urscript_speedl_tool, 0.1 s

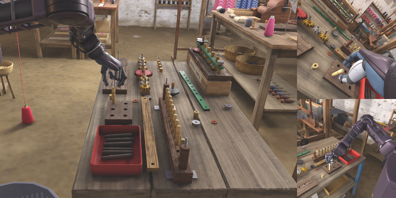R -107 377 899, 0 100 0, 100 0 6, 31, tips 12 18 104, 20 61 106, 6 61 105, -8 34 55, -18 33 50. Base. Camera 482, 2 43 90, 100 -5 0

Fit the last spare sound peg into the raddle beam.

speedl(in_tool([0.002, -0.001, 0.058, 0.00, 0.00, 0.00]), a=5)
rq_move(175)
set_thumb([-0.001, 0.039, 0.000])
set_index([-0.005, -0.070, 0.004])
set_middle([0.000, -0.041, 0.000])
set_ring([0.000, 0.000, 0.000])
set_little([0.000, 0.000, 0.000])
set_base([0.000, 0.000, 0.00])
